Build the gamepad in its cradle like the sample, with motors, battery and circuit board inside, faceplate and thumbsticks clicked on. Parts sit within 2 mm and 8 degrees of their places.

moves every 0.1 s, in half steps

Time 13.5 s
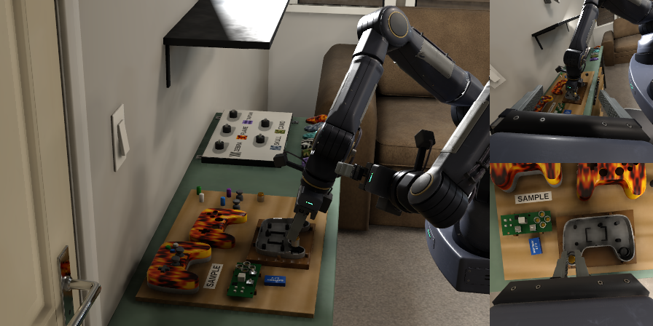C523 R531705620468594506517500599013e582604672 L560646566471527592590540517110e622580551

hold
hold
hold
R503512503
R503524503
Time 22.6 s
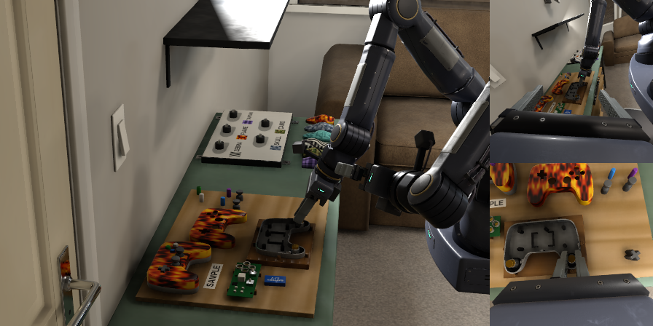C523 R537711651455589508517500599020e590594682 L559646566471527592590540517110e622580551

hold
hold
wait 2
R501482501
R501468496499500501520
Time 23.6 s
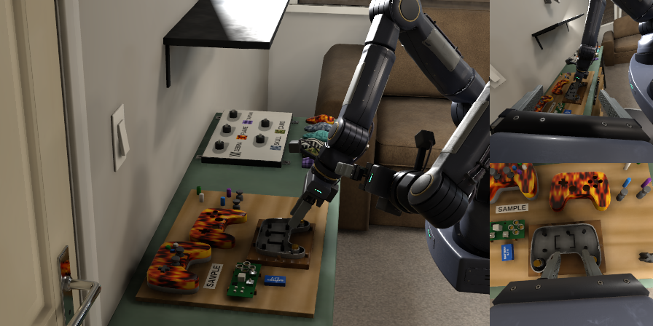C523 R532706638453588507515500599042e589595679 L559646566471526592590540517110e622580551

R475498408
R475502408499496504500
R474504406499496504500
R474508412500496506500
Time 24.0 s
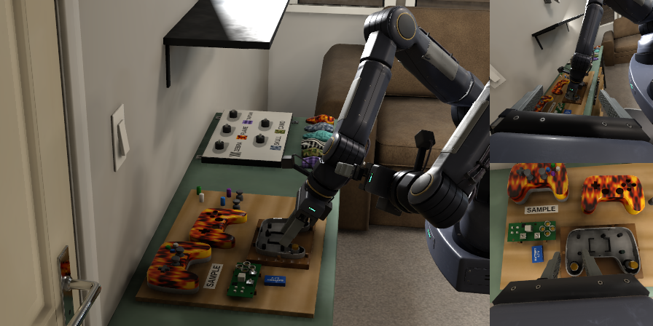C523 R526707617451587506512500599042e585603667 L559646566471527592590540517110e622580551

R472512408500494506500
R476514413
R481514429500496503500
R486510450
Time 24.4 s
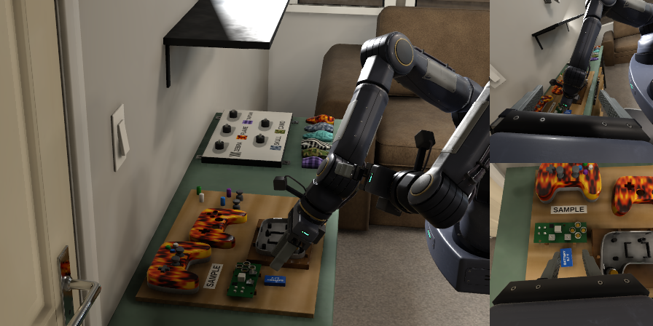C523 R521710600449586506509499600042e582614654 L559646566471527592590540517110e622580551

R493504475
R500500494
R501498501499500501500
hold
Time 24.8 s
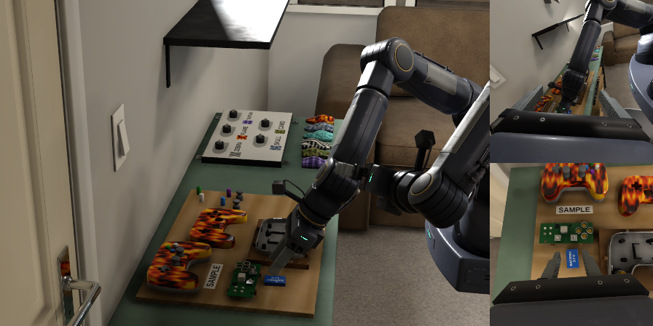C523 R520710597448585505509499600042e582616652 L560646566471527592590540517110e622580552

hold
R503520503
R503538503
R503536503
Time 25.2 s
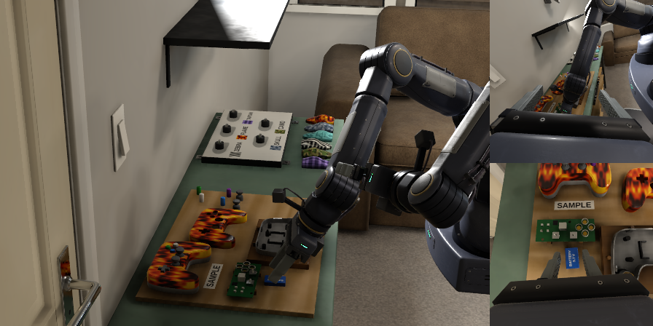C523 R520715598448585505509500600042e581619650 L560646566471526592590540517110e622580551

R501518501
R501508501
hold
hold
R503498503500500500460
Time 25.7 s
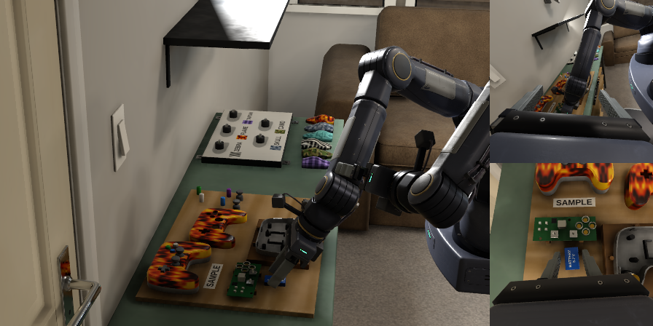C523 R520718598448585505509500600042e581620650 L559646566471526592590540517110e622580551

R503498503500500500460
R501498501499500501460
R501498501499500501464
R501498501500500500500
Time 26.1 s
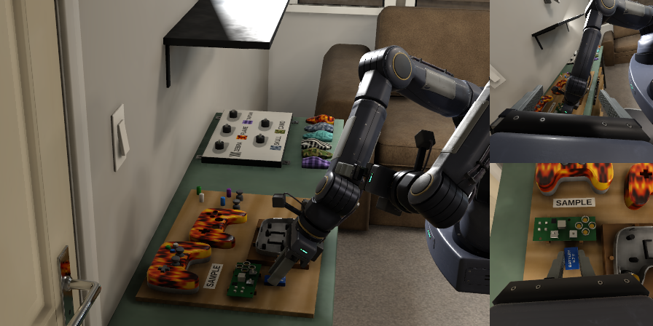C523 R520718598448585505509500600026e581620650 L560646566471526592590540517110e622580551

hold
hold
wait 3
R504462501
R504432501
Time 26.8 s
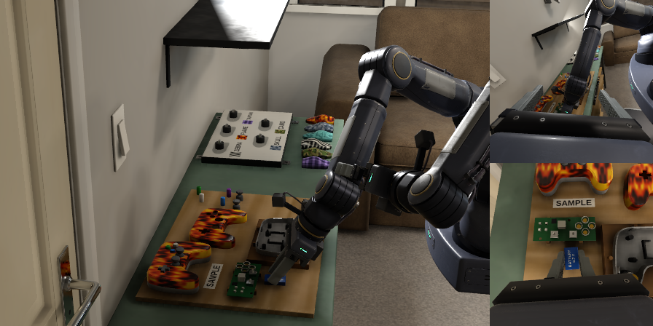C523 R520715598448585505509500600026e581619651 L559646566471526592590540517110e622580551

R511448499
R514490499
R513516498
R506528500
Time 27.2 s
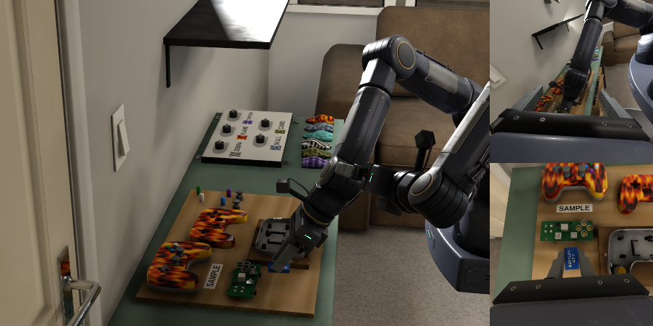C523 R522710597448585505509500600026e583616651 L560646566471526592590540517110e622580551

R501532501
R501532501
R503524503
R501510501500500500510
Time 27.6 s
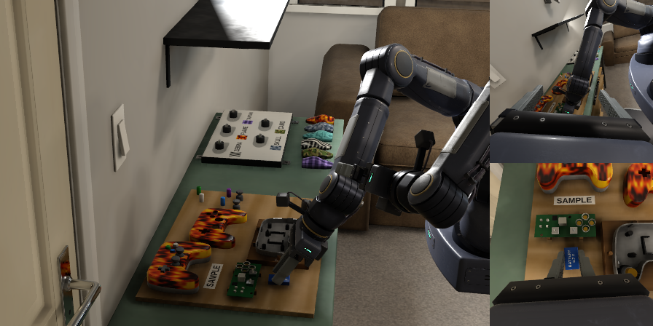C523 R522717597448585505509500600026e582619650 L559646566471526592590540517110e622580551

hold
R501500501
hold
hold
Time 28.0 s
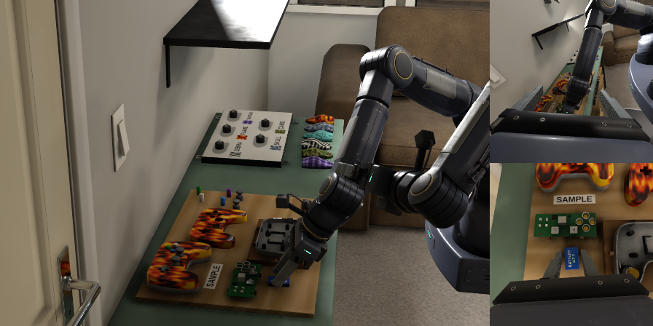C523 R522718597448585505509500600036e581620649 L560646566471526592590540517110e622580551

hold
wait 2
R501466501e510480504
R501440501499498501521
R503454500500488500500
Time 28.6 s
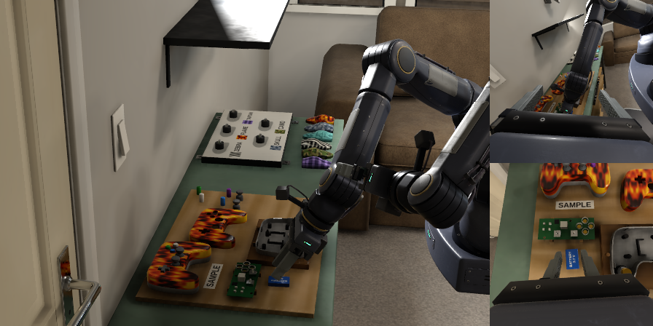C523 R522713597448585505509500600036e583616651 L559646566471526592590540517110e622580552

R503484500500476500500
R500498500500468500500
R500498500500466500500
R501498499500464500500
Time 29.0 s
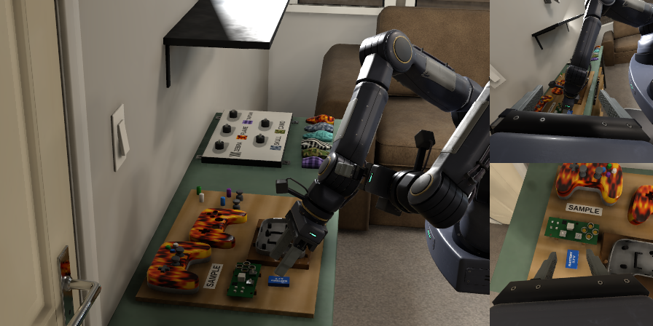C523 R522710597448585495490500600057e582613657 L559646566471526592590540517110e622580552

R501498499500464500500
R501498499500464500500
R501498499500462500500
R504498498500462500500
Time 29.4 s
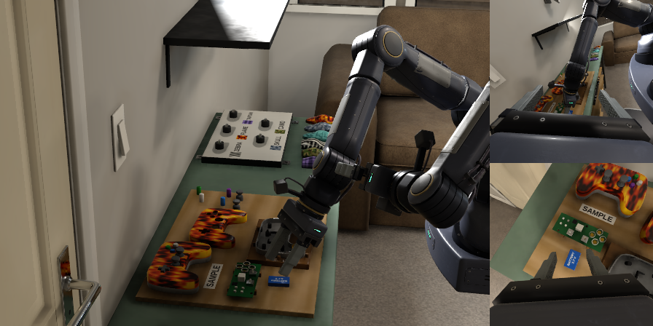C523 R522710596451585481463499593057e578613665 L559646566471526592590540517110e622580552

R503498500497464500500
R503498500499466499500
R504498501500464500500
R504500498500462500500
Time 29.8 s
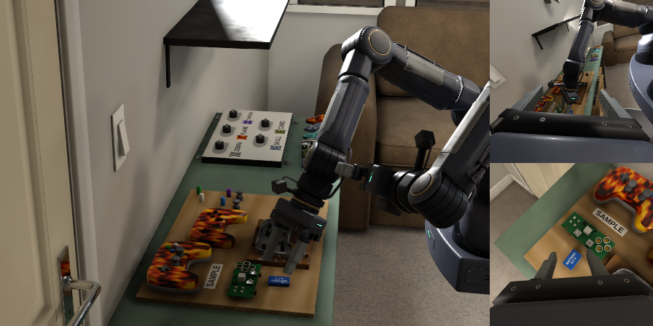C523 R522709595460585467437500578057e574616674 L559646566471526592590540517110e622580551

R506500500500462500500
R504498501500464500500
R503498500500464500500
R504500501500464500500
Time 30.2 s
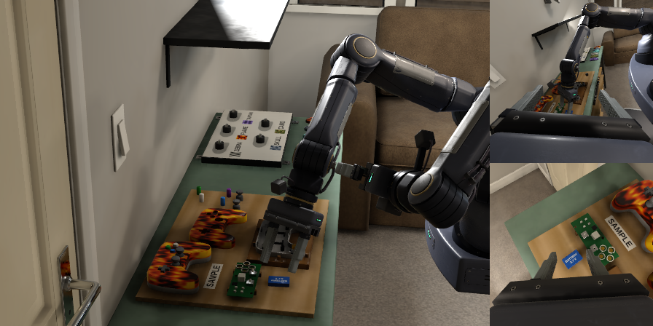C523 R522710595471586457418500557057e569625684 L560646566471526592590540517110e622580551

R504500501500464500500
R504498501499462501500
R506500503499462501500
R506500503500464500500
